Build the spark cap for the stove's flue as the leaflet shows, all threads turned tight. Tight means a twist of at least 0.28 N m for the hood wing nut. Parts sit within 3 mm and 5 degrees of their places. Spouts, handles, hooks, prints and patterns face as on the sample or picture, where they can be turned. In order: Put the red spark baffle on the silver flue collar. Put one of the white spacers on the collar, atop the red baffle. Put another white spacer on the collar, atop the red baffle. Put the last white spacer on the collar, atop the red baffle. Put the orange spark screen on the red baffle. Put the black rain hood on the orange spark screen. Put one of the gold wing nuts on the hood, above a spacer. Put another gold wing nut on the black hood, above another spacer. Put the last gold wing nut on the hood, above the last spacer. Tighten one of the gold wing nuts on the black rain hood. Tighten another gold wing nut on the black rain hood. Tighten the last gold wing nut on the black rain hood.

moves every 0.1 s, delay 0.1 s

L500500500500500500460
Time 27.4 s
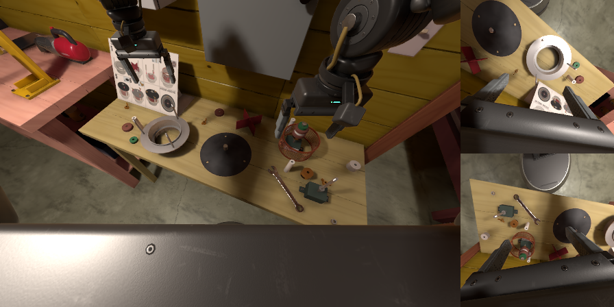C558 R543574305500600500400500500110e605496302 L438579363500600500400500500110e408499309

L503501500499505500460
L508502501498514500460
L516504503495527501460
L524506505493540502460
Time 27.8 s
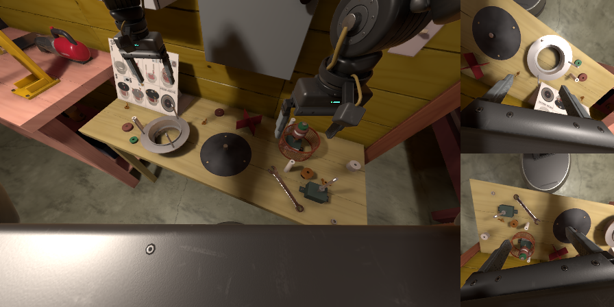C558 R543574305500600500400500500110e606496302 L441580364500600497402500518078e413499311

L529507507492550504460
L531507507492555506472
L531507507492557508500
L530508505493558510500e565507502
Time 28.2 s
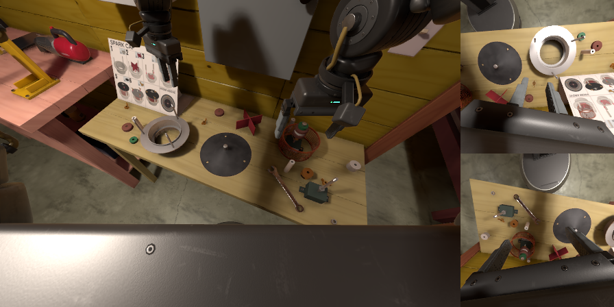C558 R543574305500600500400500500110e605496302 L453583366487599490437500578036e437499314

L528508504495558512500e553508499
L528509503497558513500e541505496
L527508503500557514500e529499493
L528508502503558515500e518494492
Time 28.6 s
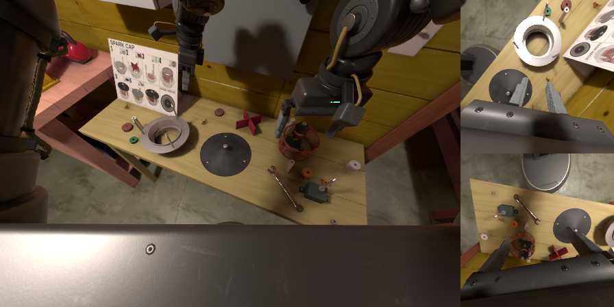C558 R543574305500600500400500500110e605496302 L464586368467594504512500599036e455501313

L529507501506557514500e505492494
L531507502508557513500e496493497
L533507505510556510500e488494499
L537507508511557507500e482495500
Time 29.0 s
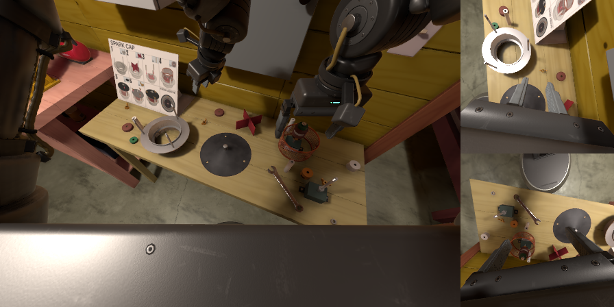C558 R543575305500600500400500500110e605496302 L476589369467585540578500563036e455499312

L541507512511558504500e470502507
L543506514510558502500
L544507517508558500500
L545508519507558498500
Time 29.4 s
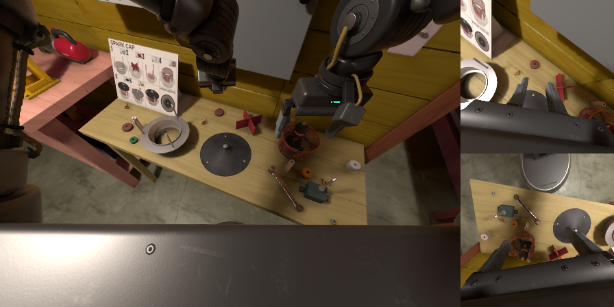C558 R543574305500600500400500500110e605496302 L493592374507578562599501488036e442501315

L545513521505557497500e451533519
L544520521504556496500e460548522
L539533518503551496500e470568526
L531547515503542496500e486573524
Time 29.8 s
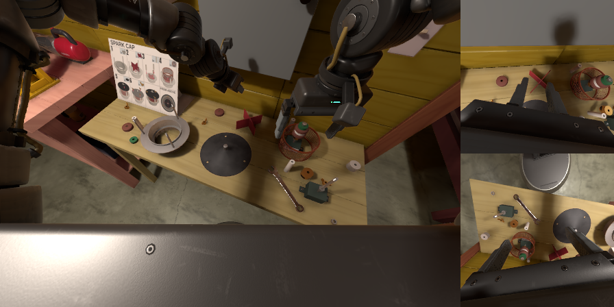C558 R543574305500600500400500500110e605496302 L511599381551574544565501424036e427518324

L522559511502531496500
L515564507501522497500
L509563503500514498500e509560508
L504559502500508499500e509555505
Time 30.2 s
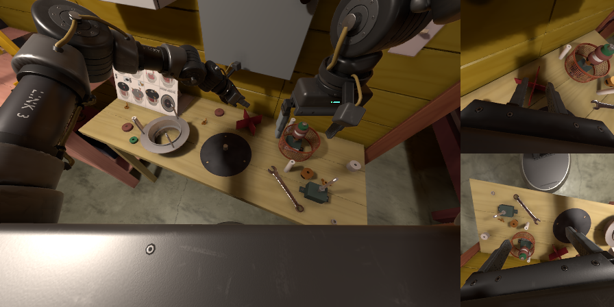C558 R543574305500600500400500500110e605496302 L518623385566571526536500407036e430543330

L501548501e508542502
L500533501500501500500e506528500
L500520500e503517499
L500509500e502508500
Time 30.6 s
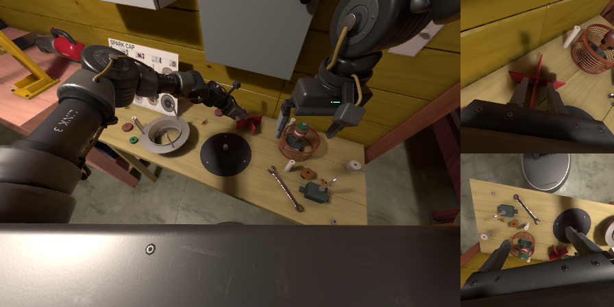C558 R543574305500600500400500500110e605496301 L518638385567571523533500406036e432556330

L500503500
hold
L500500500
hold
hold
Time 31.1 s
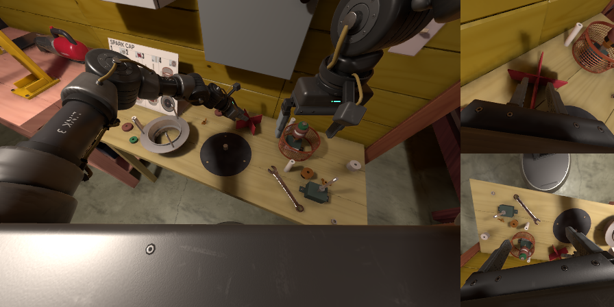C558 R543574305500600500400500500110e605496301 L518639385567571523533500406036e432557330

L499505499
L499511498
L499516498
L499517499
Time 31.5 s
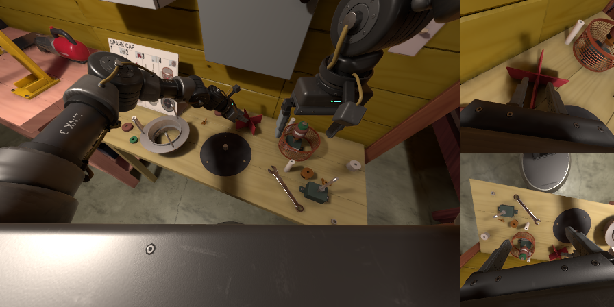C558 R543574305500600500400500500110e605496302 L518642385567571523533500406036e433559330

L499513500
L500508500
hold
hold
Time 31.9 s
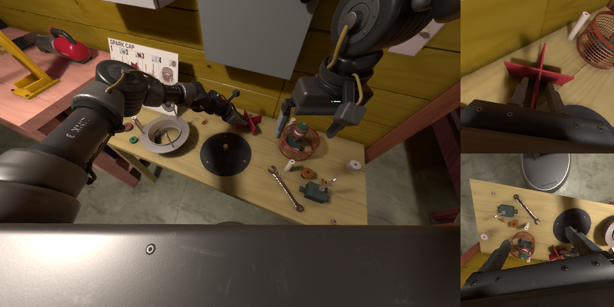C558 R543574305500600500400500500110e605496302 L518646384567571523533500406036e434562329

hold
L500500500500500500464
hold
hold
hold
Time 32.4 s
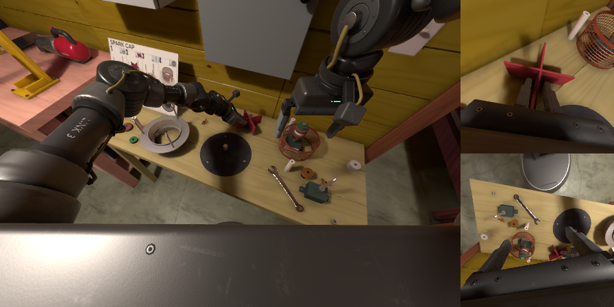C558 R543574305500600500400500500110e605496302 L518646384567571523533500406009e434562329

hold
hold
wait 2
L499491500
L499480500
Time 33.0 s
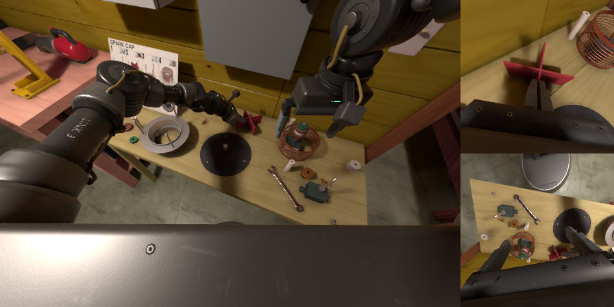C558 R543574305500600500400500500110e605496301 L518646384566571523533500406004e433562329

L499462500
L498451498500499499500
L495441497501498499500
L489439495501497499500
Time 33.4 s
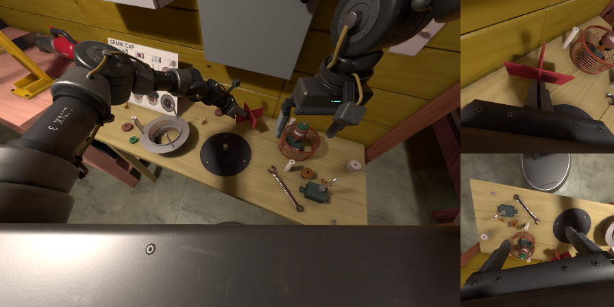C558 R543574305500600500400500500110e605496301 L517628384566571525535500406004e428549330

L482441492500496498500e471454493
L474446489500493498500
L463458485501490498500
L454471482501488498500
